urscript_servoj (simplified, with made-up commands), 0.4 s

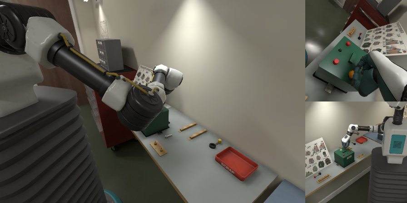R joints -1 54 103 79 -68 -44, 405 -389 946, 0 0 -100, 64 77 0, 0, tips 18 39 106, 20 51 108, 7 44 72, -10 41 64, -21 39 58. Torso joints 455. Base. Camera -262 -600 1333, 84 31 -44, 33 -94 -3
servoj([-0.0221, 0.9478, 1.7910, 1.3849, -1.1915, -0.7609])
rq_move(255)
set_thumb([0.018, 0.039, 0.106])
set_index([0.020, 0.051, 0.108])
set_middle([0.007, 0.044, 0.072])
set_ring([-0.010, 0.041, 0.064])
set_little([-0.021, 0.039, 0.058])
set_torso([0.455])
set_base([0.000, 0.000, 0.0000])

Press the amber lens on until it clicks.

servoj([-0.0206, 0.9376, 1.7860, 1.3780, -1.1936, -0.7662])
set_thumb([0.018, 0.041, 0.106])
set_index([0.020, 0.049, 0.107])
set_middle([0.007, 0.044, 0.069])
set_ring([-0.010, 0.042, 0.061])
set_little([-0.021, 0.040, 0.055])
set_base([0.000, 0.000, 0.0003])
